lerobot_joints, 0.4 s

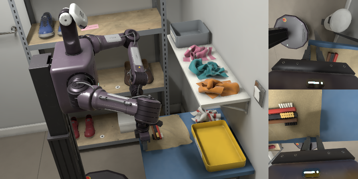R joints 90 33 -126 119 -57 -17 -12, 328 -130 17, 0 0 -100, 4 -100 0, 20. L joints 81 29 -114 115 -67 -19 86, 326 89 16, 0 0 -100, 100 4 0, 20. Torso joints 762. Base. Camera 240 -1318 1207, 4 82 -57, 99 -12 -9
{"right_j1.pos": 90.0, "right_j2.pos": 33.3, "right_j3.pos": -125.8, "right_j4.pos": 118.8, "right_j5.pos": -57.4, "right_j6.pos": -16.6, "right_j7.pos": -11.6, "right_grip.pos": 19, "left_j1.pos": 80.7, "left_j2.pos": 28.7, "left_j3.pos": -114.5, "left_j4.pos": 114.6, "left_j5.pos": -66.7, "left_j6.pos": -19.3, "left_j7.pos": 85.8, "left_grip.pos": 18, "t1.pos": 762.0, "forward.pos": 0.0, "left.pos": 0.0, "turn_left.pos": 0.0}

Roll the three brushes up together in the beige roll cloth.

{"right_j1.pos": 89.9, "right_j2.pos": 32.9, "right_j3.pos": -125.6, "right_j4.pos": 118.7, "right_j5.pos": -57.6, "right_j6.pos": -16.5, "right_j7.pos": -11.2, "right_grip.pos": 18, "left_j1.pos": 80.7, "left_j2.pos": 28.7, "left_j3.pos": -114.4, "left_j4.pos": 114.6, "left_j5.pos": -66.7, "left_j6.pos": -19.3, "left_j7.pos": 85.9, "left_grip.pos": 18, "t1.pos": 762.0, "forward.pos": 0.0, "left.pos": -0.1, "turn_left.pos": 0.0}
